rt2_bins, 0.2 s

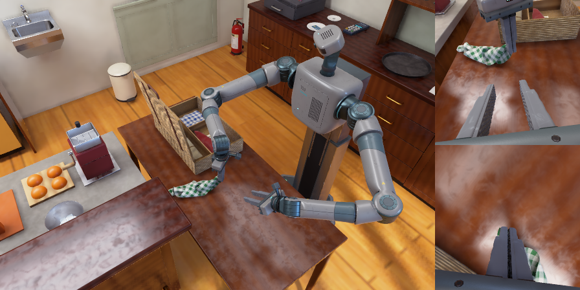R 618 -72 93, 0 0 -100, 85 52 0, 2. L 606 147 176, 12 -82 -56, -99 -15 0, 41. Base. Camera 1211 782 1403, -39 -58 -71, -82 57 -1

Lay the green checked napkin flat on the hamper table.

0 124 129 150 128 129 154 249 122 128 130 123 127 126 173 128 128 128
